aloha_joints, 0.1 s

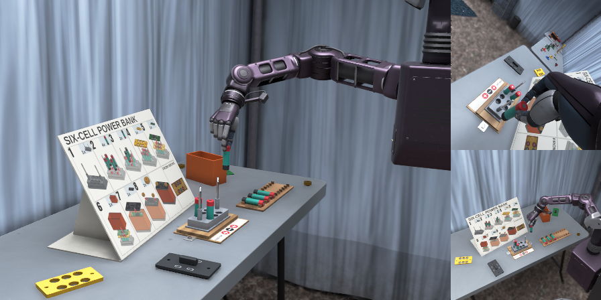R joints 101 31 -109 79 135 -51 -57, 542 -24 193, 1 7 -100, 4 100 7, 6, tips 12 27 105, 13 54 105, 6 38 54, -9 35 48, -18 34 44. Torso joints 635. Base. Camera 98 1244 505, 32 -92 -23, -94 -34 3
[1.758, 0.533, -1.898, 1.374, 2.363, -0.894, -0.997, 0.07, 0.012, 0.027, 0.105, 0.013, 0.054, 0.105, 0.006, 0.038, 0.054, -0.009, 0.035, 0.048, -0.018, 0.034, 0.044, 0.635, 0.000, 0.000, 0.000]

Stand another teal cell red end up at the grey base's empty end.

[1.709, 0.360, -1.838, 1.158, 2.404, -0.977, -0.985, 0.00, 0.013, 0.035, 0.103, 0.014, 0.046, 0.103, 0.006, 0.037, 0.054, -0.009, 0.036, 0.048, -0.018, 0.034, 0.044, 0.635, 0.000, 0.000, 0.000]
